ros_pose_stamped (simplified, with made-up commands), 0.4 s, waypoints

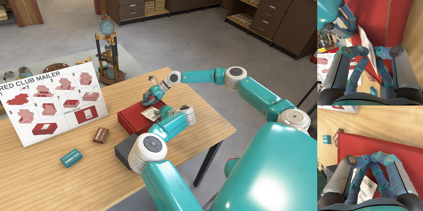R 667 -159 89, 38 62 -69, -63 -37 -68, 0, tips 0 -6 123, 9 0 123, 0 4 123, -9 0 124. L 541 -124 120, 75 -14 -65, -58 -61 -54, 14, tips 0 14 122, 12 0 121, 0 -13 121, -19 0 121. Base. Camera 155 420 861, 41 -57 -71, -76 -64 8
right_pose: {position: {x: 0.6670, y: -0.1589, z: 0.0889}, orientation: {x: -0.827, y: 0.400, z: -0.041, w: 0.392}}
right_gripper: {position: 0.0000}
right_thumb: {thumb_x: 0.0000, thumb_y: -0.0062, thumb_z: 0.1227}
right_index: {index_x: 0.0092, index_y: 0.0000, index_z: 0.1233}
right_middle: {middle_x: 0.0000, middle_y: 0.0041, middle_z: 0.1227}
right_ring: {ring_x: -0.0094, ring_y: 0.0000, ring_z: 0.1238}
left_pose: {position: {x: 0.5412, y: -0.1239, z: 0.1197}, orientation: {x: -0.801, y: 0.427, z: -0.402, w: 0.124}}
left_gripper: {position: 0.0139}
left_thumb: {thumb_x: 0.0000, thumb_y: 0.0143, thumb_z: 0.1215}
left_index: {index_x: 0.0121, index_y: 0.0000, index_z: 0.1209}
left_middle: {middle_x: 0.0000, middle_y: -0.0130, middle_z: 0.1207}
left_ring: {ring_x: -0.0191, ring_y: 0.0000, ring_z: 0.1214}
base: {forward: 0.0000, left: 0.0000, turn_left: 0.000}

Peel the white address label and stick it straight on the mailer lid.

right_pose: {position: {x: 0.6664, y: -0.1597, z: 0.0850}, orientation: {x: -0.828, y: 0.400, z: -0.039, w: 0.391}}
right_thumb: {thumb_x: 0.0000, thumb_y: -0.0022, thumb_z: 0.1201}
right_index: {index_x: 0.0049, index_y: 0.0000, index_z: 0.1214}
right_middle: {middle_x: 0.0000, middle_y: 0.0000, middle_z: 0.1201}
right_ring: {ring_x: -0.0038, ring_y: 0.0000, ring_z: 0.1208}
left_pose: {position: {x: 0.5333, y: -0.1007, z: 0.1408}, orientation: {x: -0.806, y: 0.435, z: -0.383, w: 0.119}}
left_gripper: {position: 0.0237}
left_thumb: {thumb_x: 0.0000, thumb_y: 0.0184, thumb_z: 0.1235}
left_index: {index_x: 0.0190, index_y: 0.0000, index_z: 0.1237}
left_middle: {middle_x: 0.0000, middle_y: -0.0189, middle_z: 0.1237}
left_ring: {ring_x: -0.0190, ring_y: 0.0000, ring_z: 0.1234}
base: {forward: -0.0003, left: 0.0000, turn_left: 0.000}
